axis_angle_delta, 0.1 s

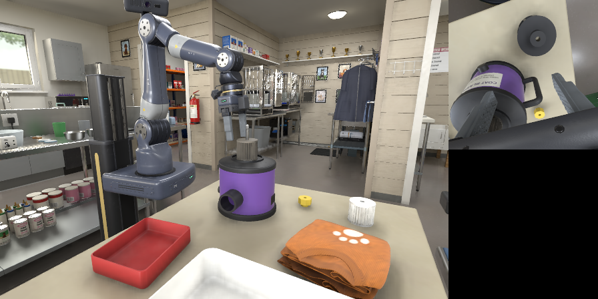R 443 -72 186, 11 -2 -99, 18 98 0, 78. Base. Camera 690 -787 299, -37 91 -21, 93 37 -1

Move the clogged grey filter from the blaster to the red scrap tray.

position: 1.8 -3.4 3.1; rotation: -0.16 -0.57 -0.80 5.6
base: 0.0 0.0 0.0
